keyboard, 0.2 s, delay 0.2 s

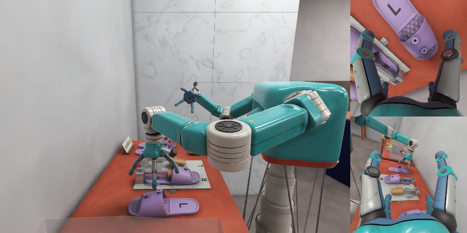R 70 142 1067, -25 10 -96, -88 40 27, 126, tips 0 -73 123, 72 0 123, 0 72 123, -72 0 123. L -77 349 617, -3 100 3, 11 3 -99, 126, tips 0 83 117, 83 0 117, 0 -83 117, -83 0 117. Base. Camera 468, 0 22 98, 100 0 0

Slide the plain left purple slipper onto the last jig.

L> a13 f2 s16 k2 q16 l6
